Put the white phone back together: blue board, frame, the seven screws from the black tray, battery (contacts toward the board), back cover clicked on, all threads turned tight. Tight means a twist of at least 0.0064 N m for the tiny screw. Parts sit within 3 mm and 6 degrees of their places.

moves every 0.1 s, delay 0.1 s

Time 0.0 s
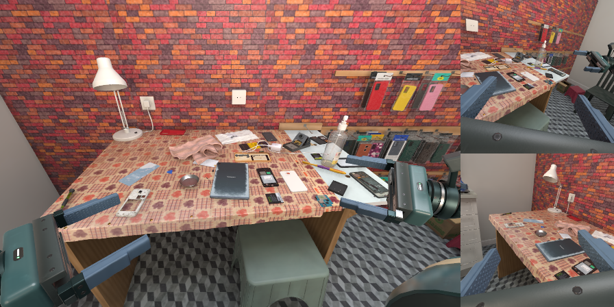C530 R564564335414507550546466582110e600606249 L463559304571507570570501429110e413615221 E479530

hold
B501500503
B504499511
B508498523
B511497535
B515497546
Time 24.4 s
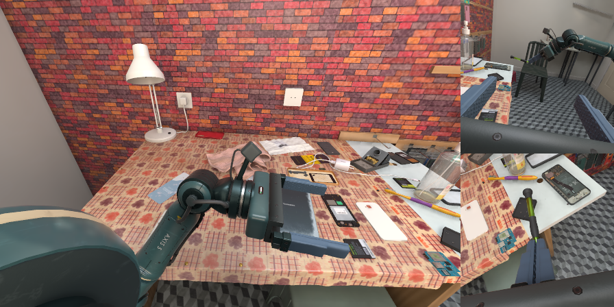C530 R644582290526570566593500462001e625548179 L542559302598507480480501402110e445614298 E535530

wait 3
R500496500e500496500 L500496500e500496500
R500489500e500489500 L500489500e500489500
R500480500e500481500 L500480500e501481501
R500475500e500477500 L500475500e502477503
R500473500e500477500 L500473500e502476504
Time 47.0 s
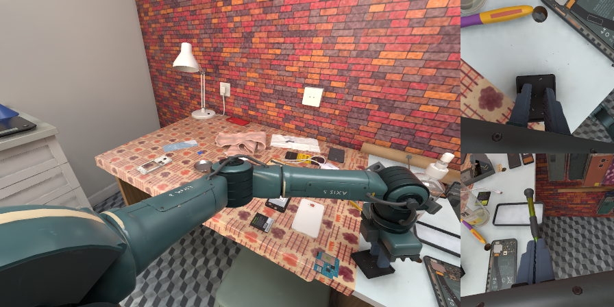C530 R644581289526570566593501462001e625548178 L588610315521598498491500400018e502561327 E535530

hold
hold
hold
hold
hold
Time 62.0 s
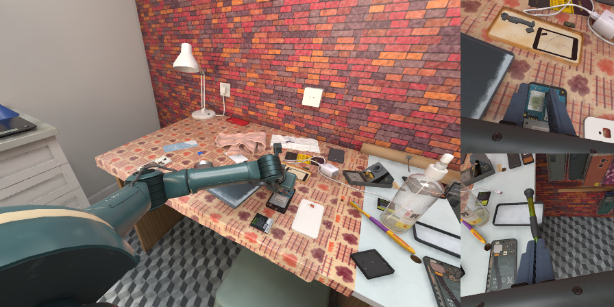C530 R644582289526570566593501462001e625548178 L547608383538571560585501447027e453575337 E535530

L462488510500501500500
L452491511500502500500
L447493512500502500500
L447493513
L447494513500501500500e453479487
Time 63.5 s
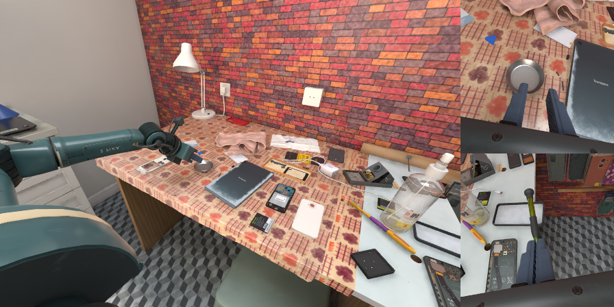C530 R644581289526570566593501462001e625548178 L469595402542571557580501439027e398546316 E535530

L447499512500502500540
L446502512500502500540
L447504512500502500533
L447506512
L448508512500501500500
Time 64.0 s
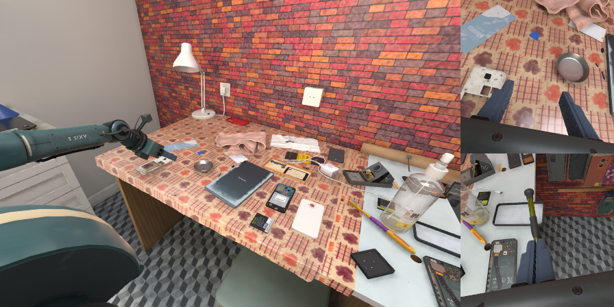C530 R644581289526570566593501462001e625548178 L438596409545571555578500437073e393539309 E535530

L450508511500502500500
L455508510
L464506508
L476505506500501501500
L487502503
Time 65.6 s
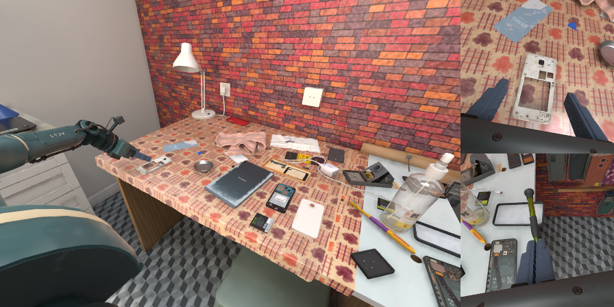C530 R644581289526570566593501462001e625548178 L416599414546571554576500435079e395543312 E535530

hold
L500499501e500500501
hold
Le499501499
Le499501500
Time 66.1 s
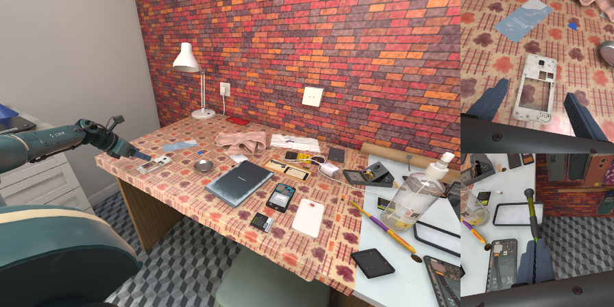C530 R644581289527570566593500462001e625548178 L416599414546571554576500435079e395543312 E535530

Le499501500
hold
Le499500500
Le500500500
L499499500e499500500
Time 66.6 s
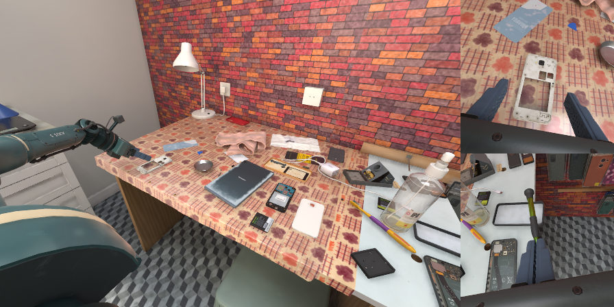C530 R644581289526570566593501462001e625548178 L416599414546571554576500435079e395543312 E535530

Le500500500
Le499500500
Le500500500
Le500500500
Le500500500
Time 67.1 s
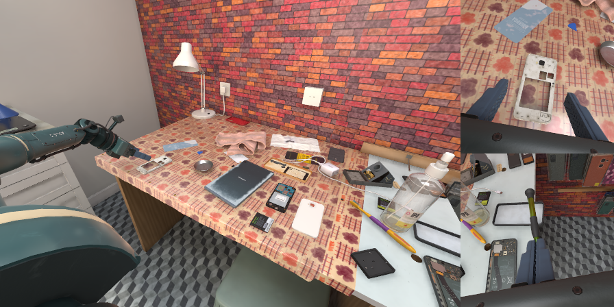C530 R644581289526570566593501462001e625548178 L416598414546571554576500435079e395543312 E535530

Le500500500
Le500500500
Le500500500
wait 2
L509513508
L518525515
L520529517500500499500
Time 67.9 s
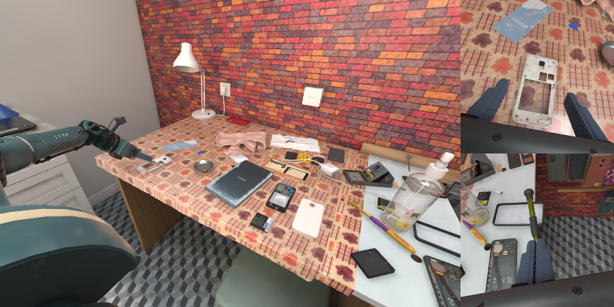C530 R644581289527570566593501462001e625548178 L420603417546571553576500435079e397546315 E535530

L513523512
L507516507
L502513502
L500509500
L499506500
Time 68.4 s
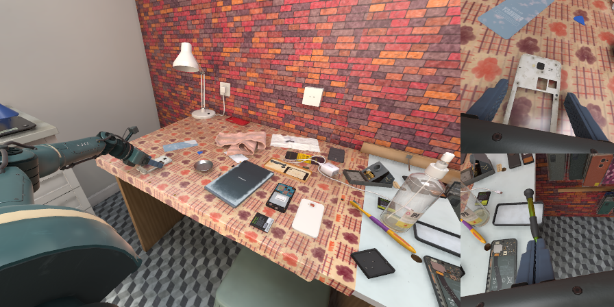C530 R644581289526570566593501462001e625548178 L423612421546570554576500435079e401551320 E535530

hold
hold
hold
L501501500
L501500500500500500495
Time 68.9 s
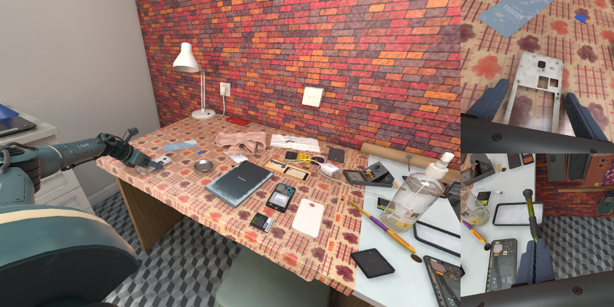C530 R644581289526570566593501462001e625548178 L423612421546570554576500435079e402551320 E535530

hold
L500500500500500500495
L500500500500500501495
hold
L500500501500500500495
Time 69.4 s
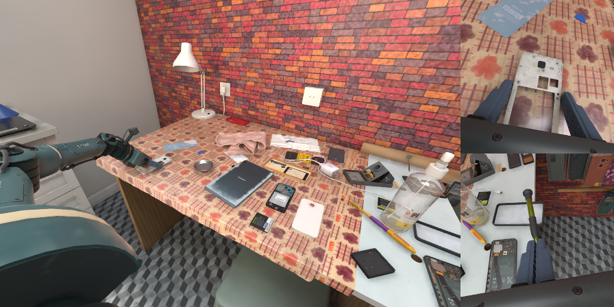C530 R644581289526570566593501462001e625548178 L423612421546571554576500435069e401551320 E535530

hold
hold
L500500500
L500500500500500500495
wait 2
L500489500
L503479498
L517474493500499500500
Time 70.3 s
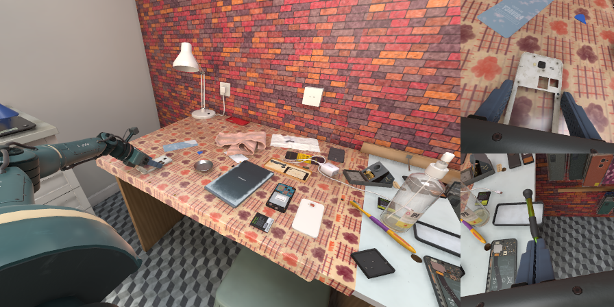C530 R644581289527570566593500462001e625548178 L423611421546571554576500435068e401551319 E535530

L533478487499498500500
L545487483500498499500
L549495480500498499500
L552500479500497499500
L552500479500497500500
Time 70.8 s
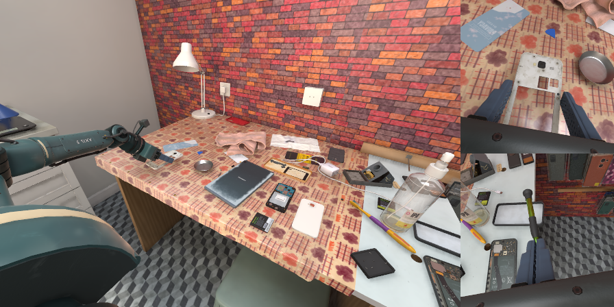C530 R644581289527570566593500462001e625548178 L443602413544571555578500438068e396544313 E535530

L553500479499497500500
L552500479499497500500
L551500480500497499500
L551501480500497499500
L552501479499497500500
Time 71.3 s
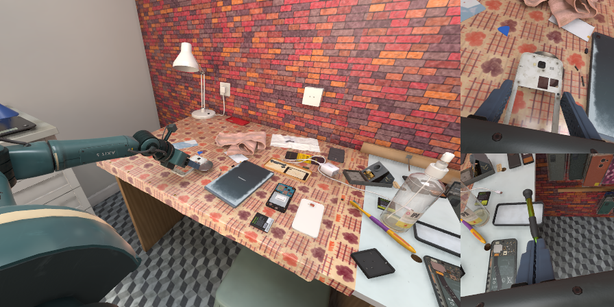C530 R644581289527570566593500462001e625548178 L467602403541571558581500442068e397546315 E535530

L552500479500497500500
L551500480500496500500e521513520
L551501480
L552502480500498500500
L551504479
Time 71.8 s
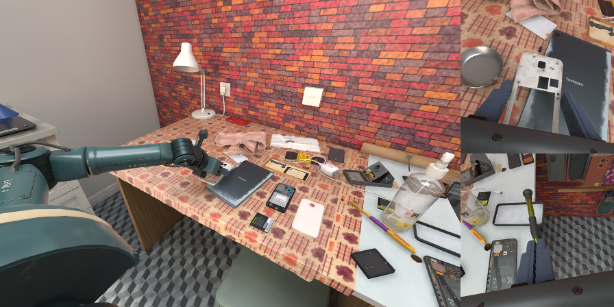C530 R644581289527570566593500462001e625548178 L496603391538571560584500446068e410555327 E535530

L549504480
L545504481
L536504485
L524503490
L512502495
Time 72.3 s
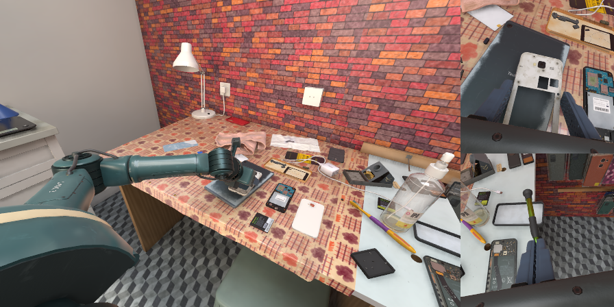C530 R644581289527570566593500462001e625548178 L519604381537571560585500447068e425563334 E535530

hold
L500500500
hold
L502500499e502496502
L516501494
L531502489
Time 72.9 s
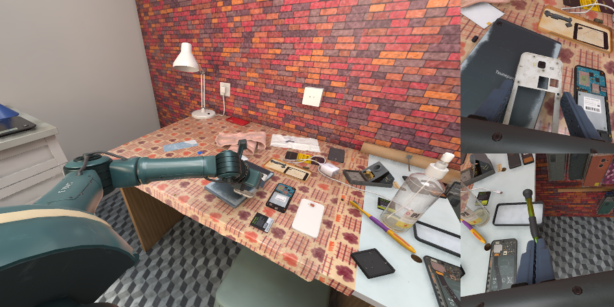C530 R644581289526570566593500462001e625548178 L521605381538571560585500447068e427563335 E535530

L542503485
L544503485
L540503485
L533505488
L520508493
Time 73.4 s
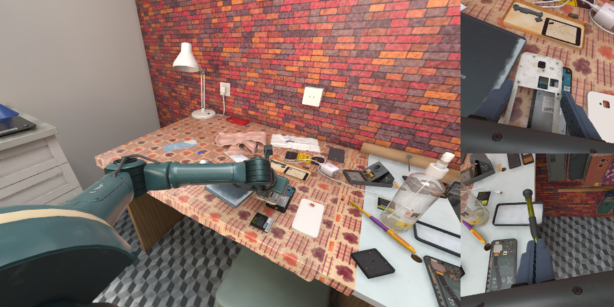C530 R644581289527570566593500462001e625548178 L542606373537571560585500447068e448570339 E535530

L509510497
L502507499
L501503499
hold
hold
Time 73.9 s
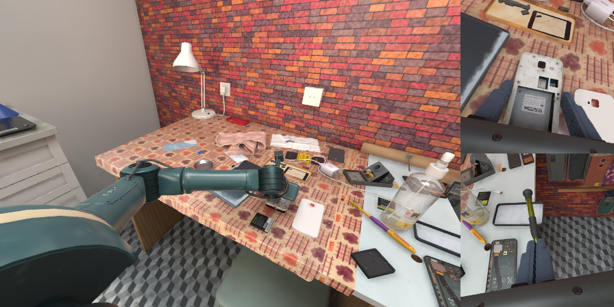C530 R644581289526570566593501462001e625548178 L546609372538570560585500447068e450571339 E535530

L500503501
L499506502
L499507501
L500505501
L500505500
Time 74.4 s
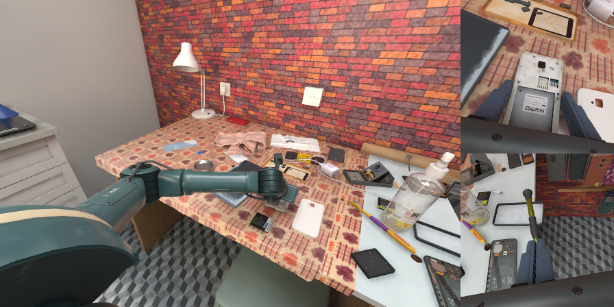C530 R644581289526570566593501462001e625548178 L546611372538570560585500447068e450572338 E535530

L500506500
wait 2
L500503499499500500504
L500500499499500500510
L500500499499500500507
L500499500
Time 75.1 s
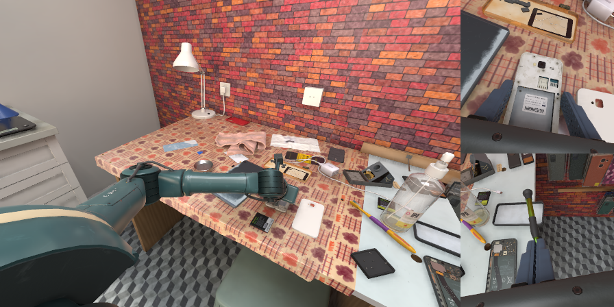C530 R644581289526570566593501462001e625548178 L546612372538570560585500447075e450572338 E535530

hold
L499499501
L500494500
L500489500500500500478e499492503
L500490500
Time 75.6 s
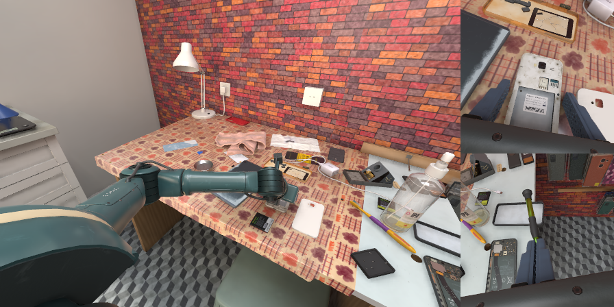C530 R644581289527570566593500462001e625548178 L546611372538570560585500447075e450572338 E535530

L500495501
L500500501
L501501501
L500504500
L500506500
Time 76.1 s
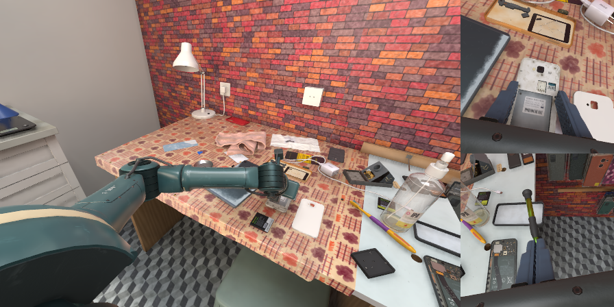C530 R644581289526570566593501462001e625548178 L546608372538570560585500447053e450570339 E535530

L500507500
L500506500
L500506500
L500507500
L500509500
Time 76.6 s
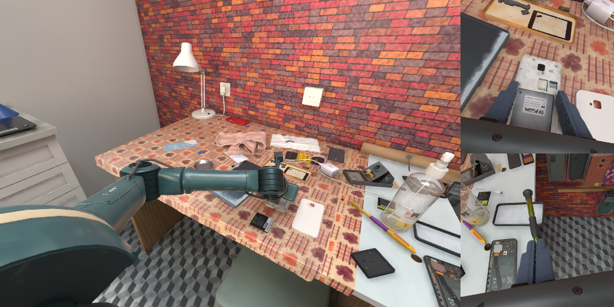C530 R644581290527570566593501462001e625548179 L546610373538570561585500447053e450571339 E535530

L499511500
L499513500
L499514500
hold
hold
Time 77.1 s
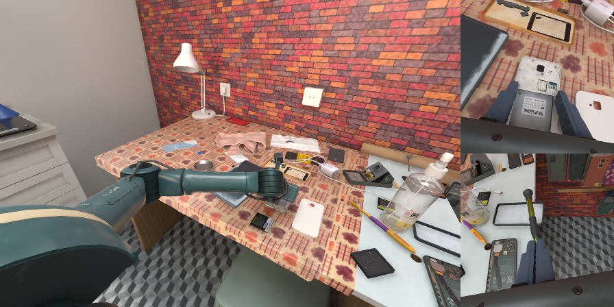C530 R644581290527570566593501462001e625548179 L546610373539568562585500447053e450572339 E535530

L498511500
L499508500
L499506500497500501500
L499504499
L497504497
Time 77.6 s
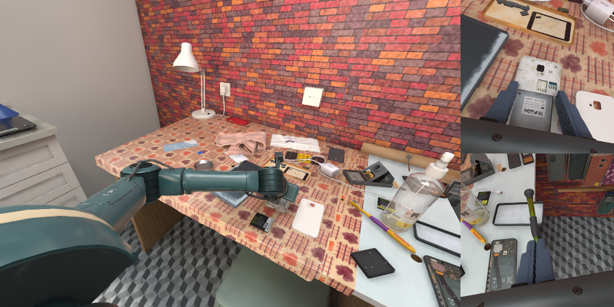C530 R644581290526570566593501462001e625548178 L546610373538569561585500447053e450571339 E535530

L496504494
L495504492
L494504492
L494504492
L494504492
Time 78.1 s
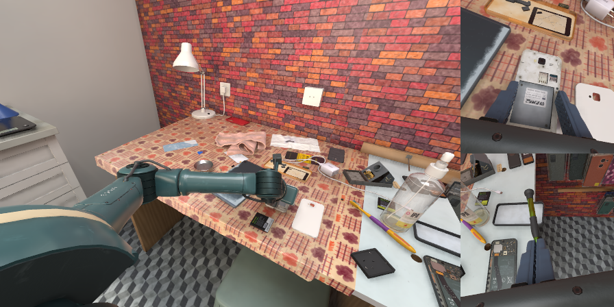C530 R644581290527570566593501462001e625548178 L544610369538570561585500447053e448571338 E535530

L495504492
L495504493
L497503496
L499502499
L500501501
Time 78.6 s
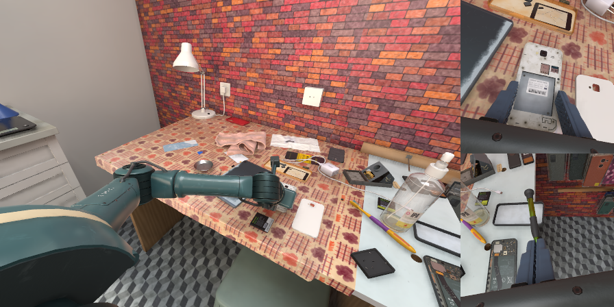C530 R644581290527570566593501462001e625548178 L542610367538570560585500447053e447572338 E535530

hold
hold
L500500500500500500526
L500498500
L500497500
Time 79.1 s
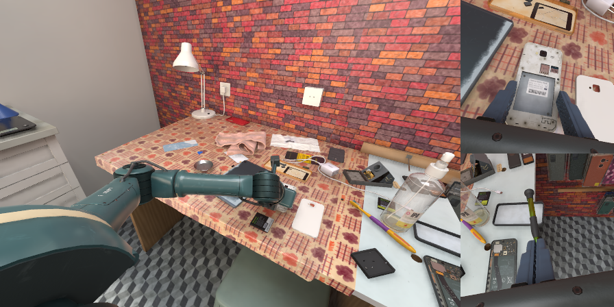C530 R644581289526570566593501462001e625548178 L542610367538570560585500447065e447572338 E535530

hold
L500500500
L500501500
L500503500
L500504500
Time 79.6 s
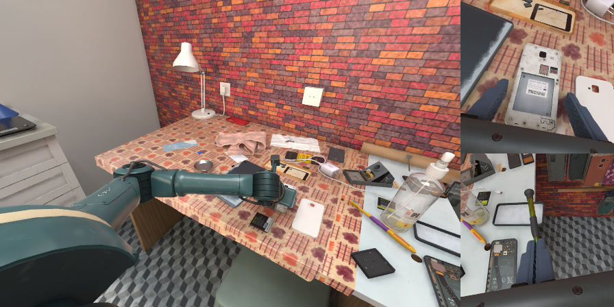C530 R644581289526570566593501462001e625548178 L542610367538570560585500447079e447571338 E535530

L500505500
L500504500
hold
hold
L500500500500500500495
hold
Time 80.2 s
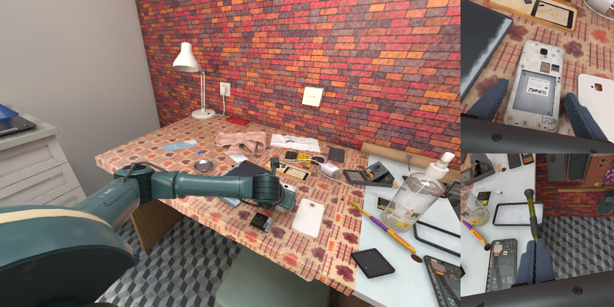C530 R644581289526570566593501462001e625548178 L542611367538570560585500447079e447572338 E535530

L500500500500500500495
L500500500500500500495
hold
L500500500500500500495
hold
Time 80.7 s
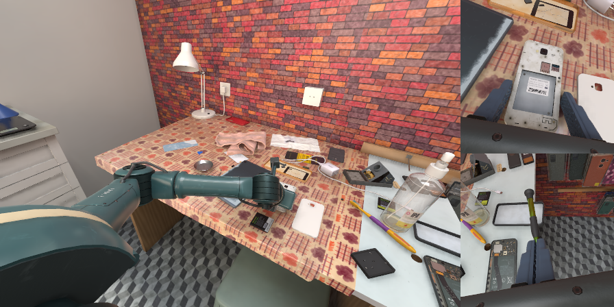C530 R644581289526570566593501462001e625548178 L542611367538570560585500447068e447572338 E535530

L500500500500500500495
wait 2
L498500496
L496499492
L494499490
L493500490
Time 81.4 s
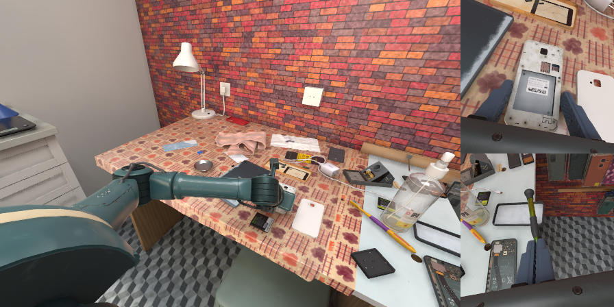C530 R644581289526570566593501462001e625548178 L541611364538570560585500447068e445572338 E535530

L493501490
L495501492
L497501495
hold
hold
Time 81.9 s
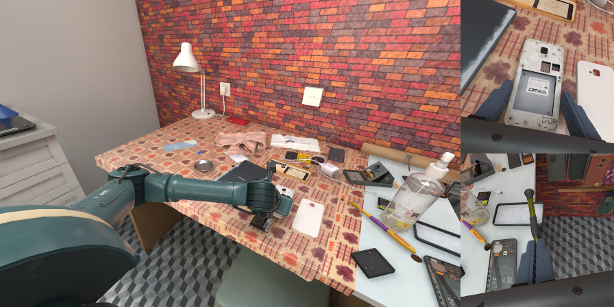C530 R644581289526570566593501462001e625548178 L539611361538570560585500447068e443573337 E535530

hold
L500501500499500500504
L500501500499500500510
L500501500500500500509
hold
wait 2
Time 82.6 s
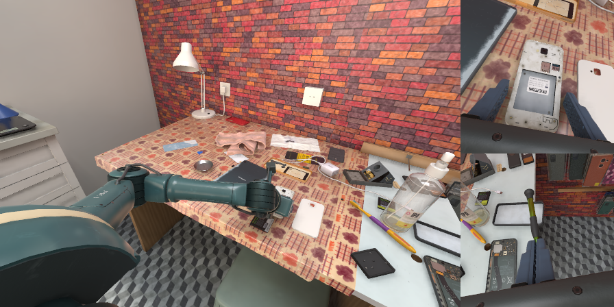C530 R644581289526570566593501462001e625548178 L538611361538570560585500447077e443573337 E535530

hold
R479500506503492502500 L500494500e500493503
R458500513506483504500 L500487500e501491503
R446500516509478504500 L500483500
R443500517510478504500 L500483498498502501460
R440499517511477505500 L502477490492510502460
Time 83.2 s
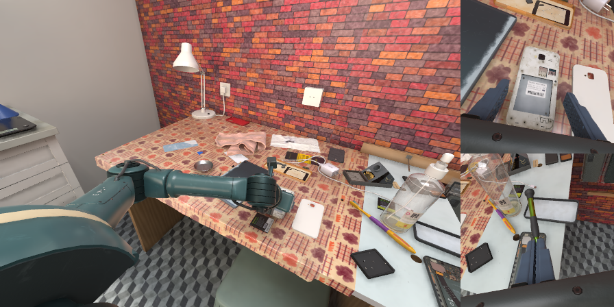C530 R628581295507565576599507485001e625549178 L539607361538570560584500446077e443570338 E535530

R439498517512477505500 L503469482486520502460
R439498517513477504500 L504463475483526501463
R440499517514478504500 L503461472481528500500
R441498516514478504500 L503460471481529499500
R440498515515479504500 L503459471481530498500
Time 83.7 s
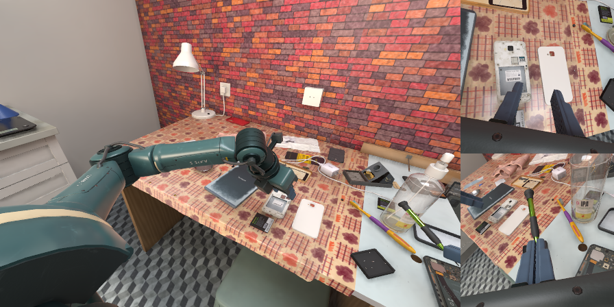C530 R596581304470545584595513528001e626554183 L540590350552583521558484420036e438561340 E535530

R441497515516480504500 L503459471482530496500
R442498514517480504500 L502458471482530494500
R444497513517481503500 L501459471482528493500
R448497512516483503500 L500460473483526492500
R460497509513487503500 L500468478486522492500
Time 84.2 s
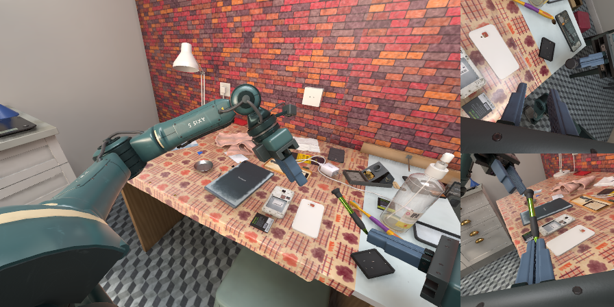C530 R566579311438519576578505562001e624571196 L541568335556576466510453412030e441556341 E535530

R472499506509491503500 L500476484490516494500
R485499503505496501500e494512509 L500487491494509497500
R495500501502499500500e499502503
Re501499500
hold
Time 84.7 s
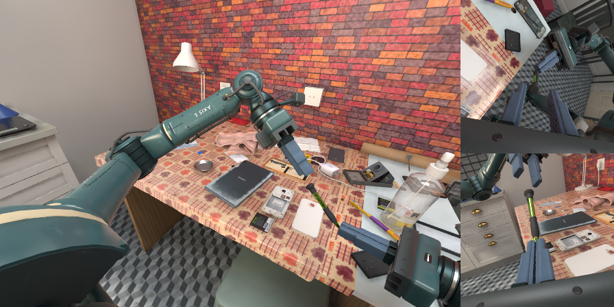C530 R556579314430509571571500570001e619582204 L540559329552566446490443419030e447557342 E535530

R500500500
hold
L501505497499500499500
L504515492498500499500
L508522488498500499500
L513523484
L516522482
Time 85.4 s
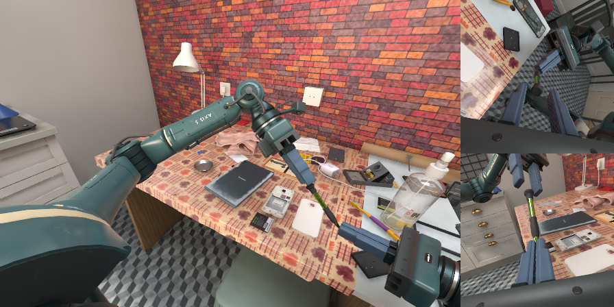C530 R556578314430509571571500570001e619581204 L543565326553565445489441420030e447561341 E535530

L517521483
L515517486
L511513489
L506508493
L503503497
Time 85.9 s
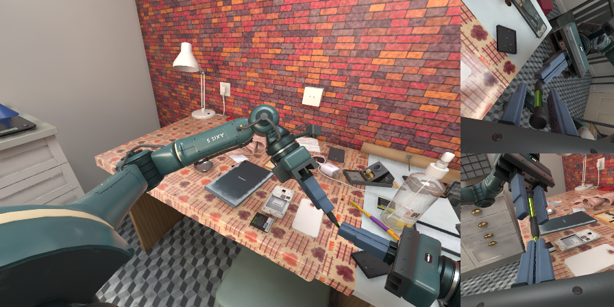C530 R556578314430509571571500570001e619581204 L550574318553564445489441420030e451565341 E535530

hold
hold
hold
L502503497
L505506493499501500500
L506507493
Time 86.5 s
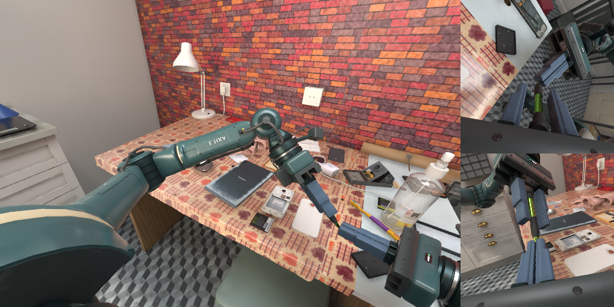C530 R556578314430509571571500570001e619581204 L551576317553564445489441420030e452566341 E535530

L504505496
L503504497
L503503497
L502502498
hold
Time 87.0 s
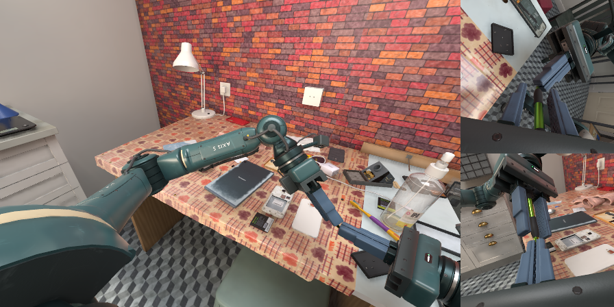C530 R556578314430509571571500570001e619582204 L553578315553564444488440421030e453567340 E535530

L500500499500500500470
L500500500
hold
hold
hold
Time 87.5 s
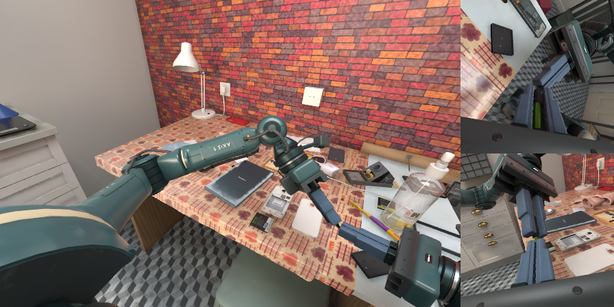C530 R556579314430509571571500570001e619581204 L553578315553564444488440421011e453567340 E535530

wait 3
R499500500500500500517
hold
hold
R500500500
hold
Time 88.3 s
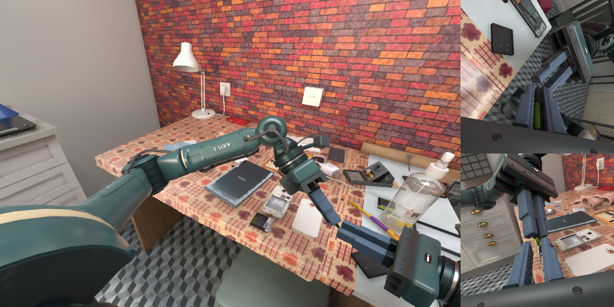C530 R556578314430509571571500570018e619581204 L553578315553564444488440421010e453567340 E535530

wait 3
R503500497
R509499491
R515498485
R520497480
R517498483
